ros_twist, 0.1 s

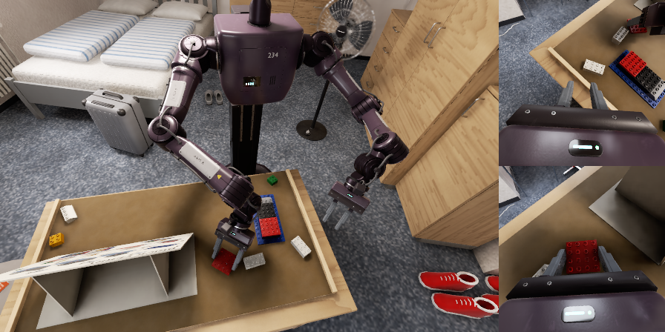R 652 -210 33, 50 -42 -76, -64 -77 0, 63. L 625 140 119, 41 -49 -77, -77 -64 1, 32. Base. Camera 888 -215 781, -62 16 -77, 20 98 5

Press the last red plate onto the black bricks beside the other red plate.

right_twist: {linear: {x: -0.041, y: 0.047, z: 0.116}, angular: {x: -0.22, y: -0.32, z: 0.22}}
right_gripper: {position: 0.053}
left_twist: {linear: {x: 0.000, y: 0.000, z: 0.000}, angular: {x: 0.00, y: 0.00, z: 0.00}}
left_gripper: {position: 0.032}
cmd_vel: {linear: {x: 0.000, y: 0.000}, angular: {z: 0.00}}
